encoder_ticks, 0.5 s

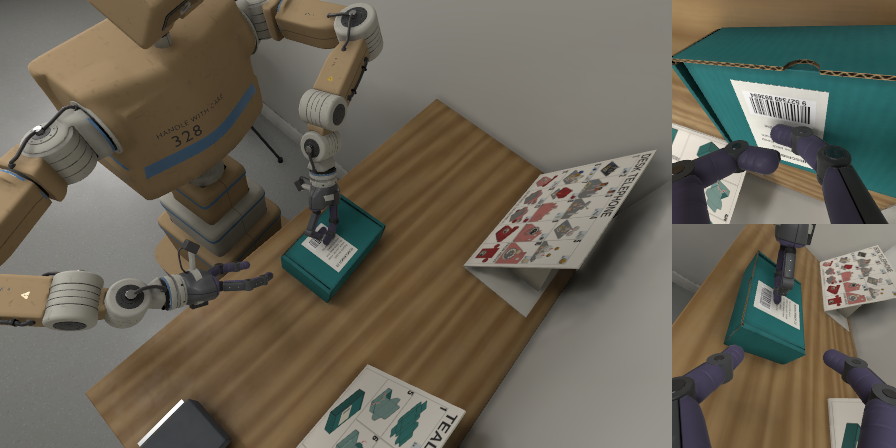R joints 104 76 -101 120 -26 20 129, 426 -207 1010, 37 81 -45, 79 -2 61, 70, tips 0 -44 146, 0 43 146. L joints 111 6 -106 94 -52 -7 88, 479 -22 925, 41 -37 -83, 11 93 -36, 0, tips 0 -4 144, 0 -11 109. Torso joints 427. Base. Camera 673 -370 1755, -21 42 -88, 80 59 8
3232,2910,896,3413,1748,2277,3514,70,0,-44,146,0,43,146,3307,2115,846,3114,1457,1963,3047,0,0,-4,144,0,-11,109,427,0,0,2048

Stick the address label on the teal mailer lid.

3234,2910,897,3415,1747,2275,3516,70,0,-44,146,0,43,146,3330,2120,852,3191,1441,1945,3112,0,0,-1,146,0,-12,108,427,0,0,2048
